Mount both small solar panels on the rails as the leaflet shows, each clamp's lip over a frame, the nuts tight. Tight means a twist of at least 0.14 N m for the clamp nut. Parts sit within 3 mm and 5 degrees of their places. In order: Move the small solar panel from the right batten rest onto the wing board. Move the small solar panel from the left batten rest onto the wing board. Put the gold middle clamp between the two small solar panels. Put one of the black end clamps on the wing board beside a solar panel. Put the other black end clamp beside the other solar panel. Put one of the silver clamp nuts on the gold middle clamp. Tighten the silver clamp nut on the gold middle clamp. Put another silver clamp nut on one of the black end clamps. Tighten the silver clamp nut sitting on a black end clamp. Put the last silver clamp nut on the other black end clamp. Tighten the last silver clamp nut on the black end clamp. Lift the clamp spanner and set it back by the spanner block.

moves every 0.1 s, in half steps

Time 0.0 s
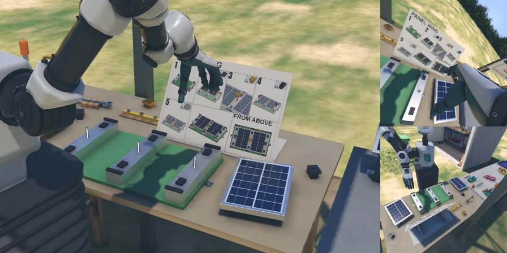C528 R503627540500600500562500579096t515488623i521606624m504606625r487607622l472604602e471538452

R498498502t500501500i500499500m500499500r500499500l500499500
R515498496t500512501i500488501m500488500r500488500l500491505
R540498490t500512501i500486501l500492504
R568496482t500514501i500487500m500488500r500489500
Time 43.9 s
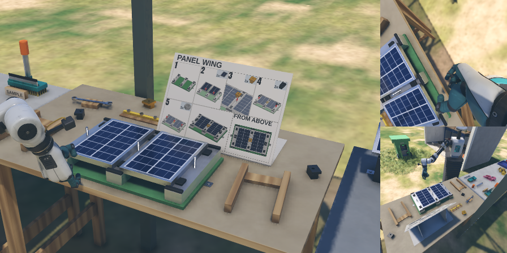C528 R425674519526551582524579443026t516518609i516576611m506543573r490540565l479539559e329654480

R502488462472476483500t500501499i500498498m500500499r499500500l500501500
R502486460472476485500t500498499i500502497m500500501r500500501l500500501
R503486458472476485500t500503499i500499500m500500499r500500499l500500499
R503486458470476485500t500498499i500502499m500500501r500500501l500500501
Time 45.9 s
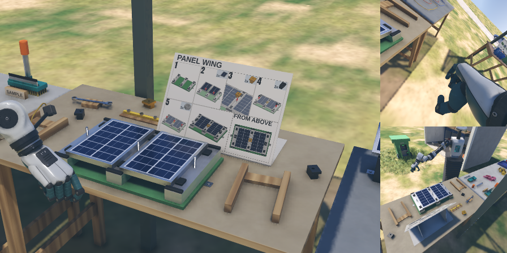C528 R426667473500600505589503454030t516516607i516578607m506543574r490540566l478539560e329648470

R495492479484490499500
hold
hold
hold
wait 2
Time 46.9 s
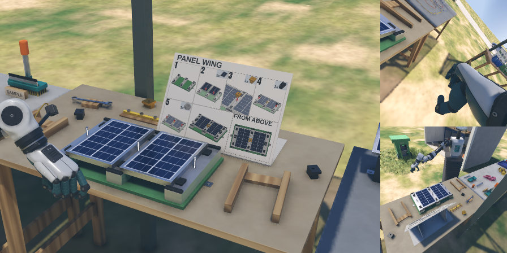C528 R429667475500600500591500459030t516516607i516578607m506543574r490540566l478539560e332648470

B500481535
B500476543
B500472550
B500468557
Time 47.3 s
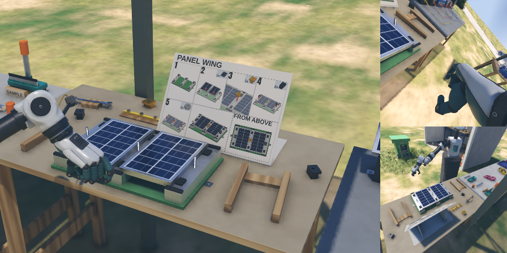C528 R442667492500600500596500471030t516516607i516578607m506543574r490540566l478539560e344648474

B500464564
B501461569
B502459574
R498498502 B502456579
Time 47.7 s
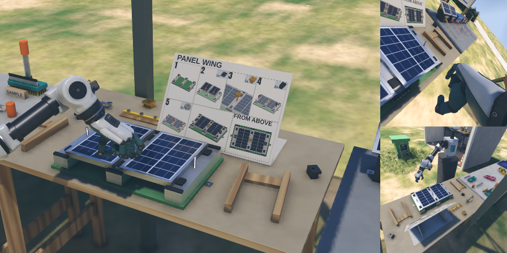C528 R457667521500600500600500491030t516516607i516578607m506543574r490540566l478539560e364648484

B501454583
B502452586
B502452586
B502452587
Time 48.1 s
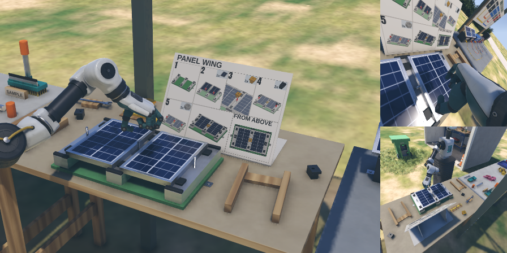C528 R467667560500600500599500516030t516516607i516578607m506543574r490540566l478539560e386648501

B502452588
B502451588
B502451587
B502453584
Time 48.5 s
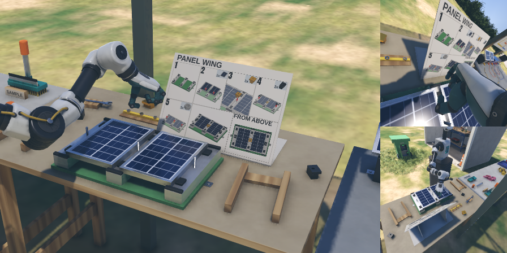C528 R466667601500600500592500540030t516516607i516578607m506543574r490540566l478539560e403648524

B502455580
B501456578
B501459574
B501462569
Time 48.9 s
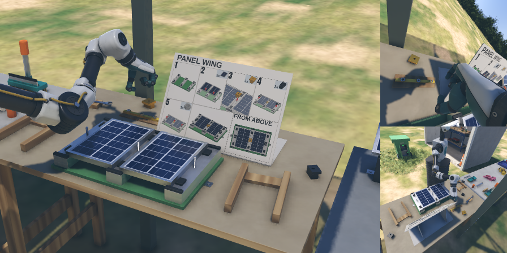C528 R458667636500600500581500559030t516516607i516578607m506543574r490540566l478539560e413648547

B501465563
B501469556
B500472550
B500477542
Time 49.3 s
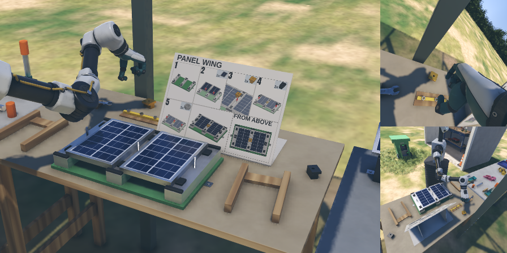C528 R447667660500600499571500571030t516516607i516578607m506543574r490540566l478539560e417648565

B500481534
B500486526
B500490518
B500495509
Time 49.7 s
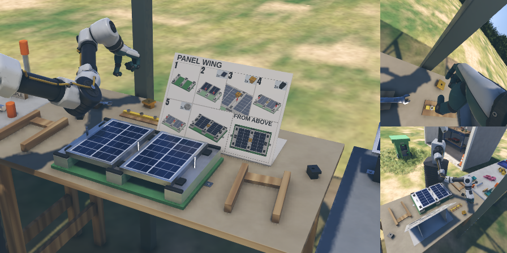C528 R441667669500600500566500575030t516516607i516578607m506543574r490540566l478539560e417648574

hold
hold
hold
hold
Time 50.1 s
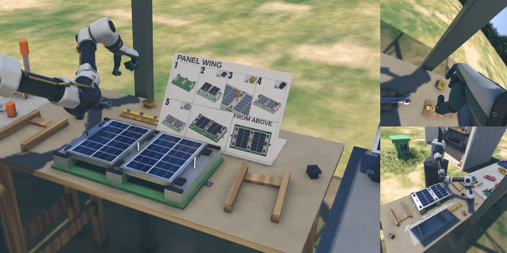C528 R441667669500600500566500575030t516516607i516578607m506543574r490540566l478539560e418648575

hold
hold
hold
hold
R526506500
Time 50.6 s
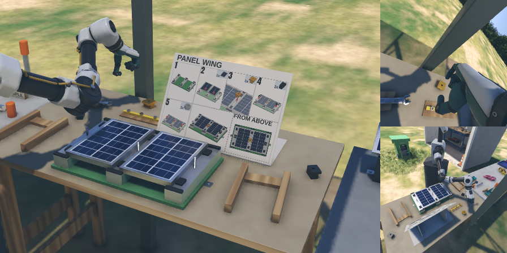C528 R441667669500600500566500575030t516516607i516578607m506543574r490540566l478539560e418648575

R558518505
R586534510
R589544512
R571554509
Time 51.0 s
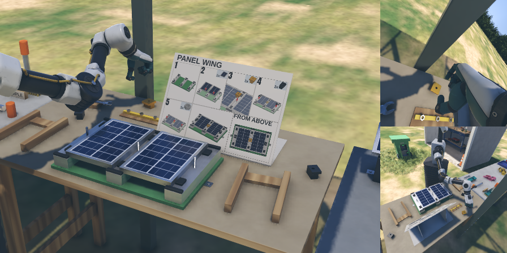C528 R455674671500600499566501575030t516516607i516578607m506543574r490540566l478539560e418644577

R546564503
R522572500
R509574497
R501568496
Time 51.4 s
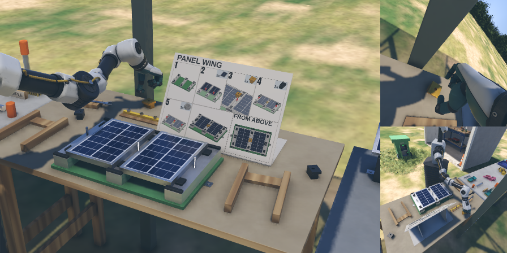C528 R462686673500600499566501575030t516516607i516578607m506543574r490540566l478539560e415645579

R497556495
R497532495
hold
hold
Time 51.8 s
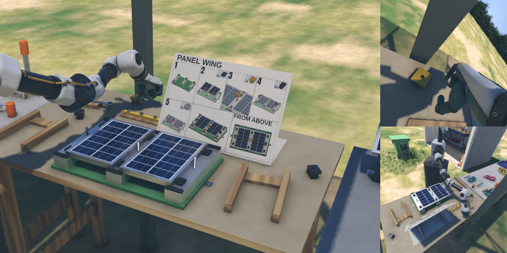C528 R462696673500600500566500575030t516516607i516578607m506543574r490540566l478539560e412647580

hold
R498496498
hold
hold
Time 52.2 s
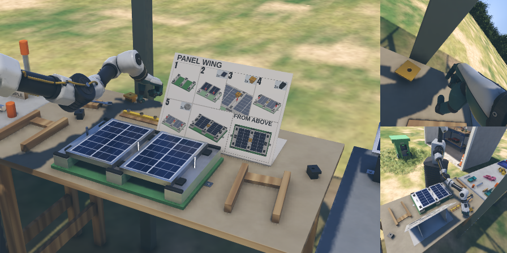C528 R462696673500600500566500575030t516516607i516578607m506543574r490540566l478539560e412647580

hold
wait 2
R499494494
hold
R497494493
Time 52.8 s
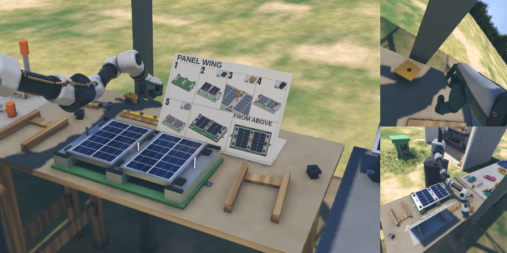C528 R462696673500600500566500575030t516516607i516578607m506543574r490540566l478539560e412647580

R497494495
hold
hold
R497470495
R497444495
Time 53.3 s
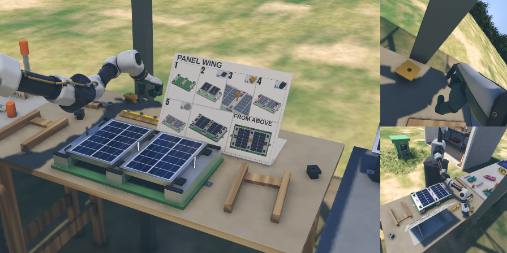C528 R462695672500600500566500575030t516516607i516578607m506543574r490540566l478539560e413647579

R499416496
R499406494502502500500
R493408479502510500500
R486422459500520500500
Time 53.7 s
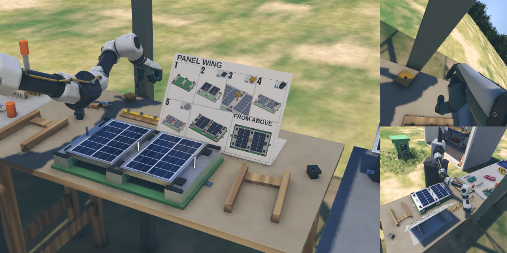C528 R461679671500600501568499574030t516516607i516578607m506543574r490540566l478539560e419644577

R479456440500528500500
R476484433500530502500
R479502440500528502500
R485504455500522502500
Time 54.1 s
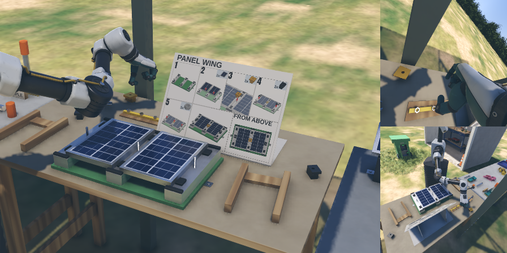C528 R457674660501600501580499560030t516516607i516578607m506543574r490540566l478539560e429644565

R490502474
hold
hold
hold
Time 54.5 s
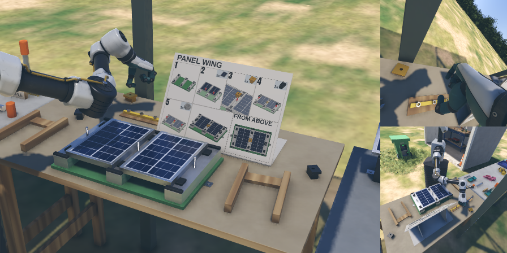C528 R456674657500600501583499556030t516516607i516578607m506543574r490540566l478539560e431642562

hold
hold
R498498498
hold
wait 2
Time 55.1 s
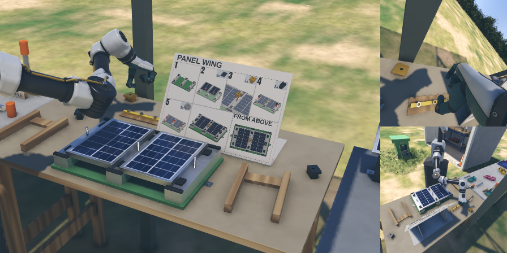C528 R456675657500600501583500556030t516516607i516578607m506543574r490540566l478539560e431643563

B499499505
B496496518
B492491536
B488487552
